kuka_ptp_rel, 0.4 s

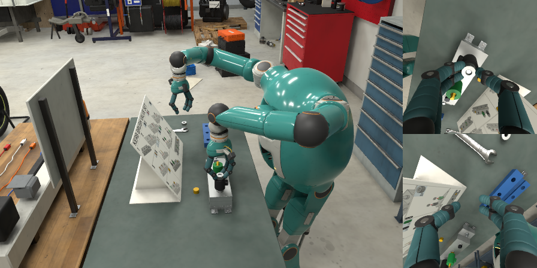R joints 81 80 -52 110 -79 100 28, 420 -297 178, 0 1 -100, -93 -37 0, 34, tips 0 -26 145, 12 25 147, -12 25 147. L joints 107 68 -88 113 -75 79 74, 417 179 133, 0 -1 -100, 99 16 0, 18, tips 0 18 145, 12 -17 147, -12 -18 147. Torso joints 479. Base. Camera 755 1065 830, -26 -83 -49, -95 32 -4

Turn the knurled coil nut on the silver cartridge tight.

R: PTP_REL {A1 0.30, A2 0.20, A3 0.21, A4 0.18, A5 0.15, A6 0.14, A7 0.14}
R: GRIP(33.5)
L: PTP_REL {A1 -2.11, A2 -0.03, A3 3.59, A4 0.40, A5 -1.00, A6 2.20, A7 -48.85}
L: GRIP(2.9)
L: SET_thumb({thumb_x 0.0, thumb_y -1.0, thumb_z 0.0})
L: SET_index({index_x 0.0, index_y 1.2, index_z -0.1})
L: SET_middle({middle_x 0.0, middle_y 1.1, middle_z -0.1})
SET_torso({t1 -1.2})
